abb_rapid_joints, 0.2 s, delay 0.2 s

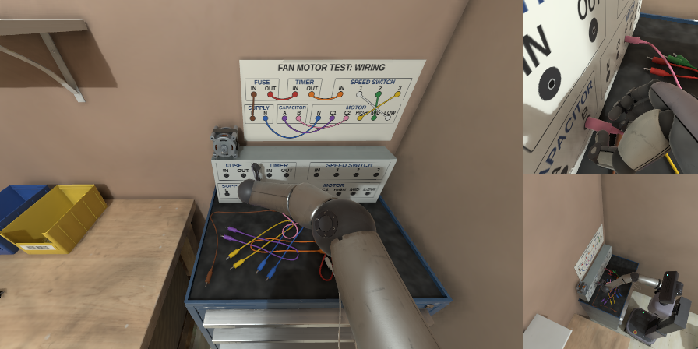R joints 107 -9 40 58 89 67 -4, 666 14 1014, 67 17 -73, 2 -98 -21, 9, tips 15 25 91, 15 55 91, 6 37 60, -8 34 55. Torso joints 844. Base. Head 6 38. Camera 137 8 1530, 78 8 -61, 10 -100 0
MoveAbsJ [107.4,-9.3,40.1,57.8,88.6,66.9,-3.5], vmax, fine, tool0;
g_MoveTo 8.6;
Set_thumb [14.7,24.6,90.8];
Set_index [14.6,54.6,91.3];
Set_middle [5.6,36.8,60.3];
Set_ring [-8.3,34.1,55.4];
Set_torso [844.3];
Set_base [0.0,0.0,0.0];
Set_head [5.7,37.9];

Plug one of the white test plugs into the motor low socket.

MoveAbsJ [119.7,-1.5,40.9,81.4,91.3,71.1,4.1], vmax, fine, tool0;
g_MoveTo 9.4;
Set_thumb [15.0,23.6,90.9];
Set_index [14.8,54.3,91.4];
Set_middle [5.6,37.1,62.8];
Set_ring [-8.3,33.7,55.3];
Set_head [5.6,37.9];
